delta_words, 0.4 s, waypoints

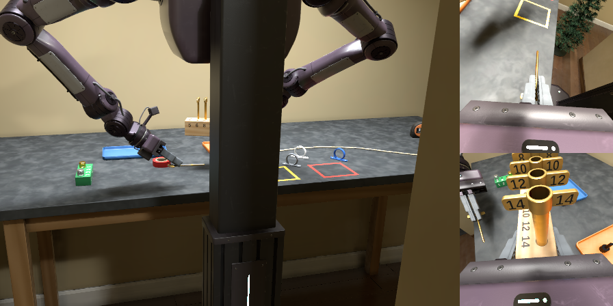R -23 402 1514, -84 53 6, 7 1 100, 50. L -148 462 1344, 77 61 18, 37 -19 -91, 4. Base. Camera 543, 1 31 95, 100 -2 0

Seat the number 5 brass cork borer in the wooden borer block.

R up 1 tipaway 0 close 10 L left 21 up 77 away 15 tipnear 30 ccw 30 tipright 2 close 4 B500500500
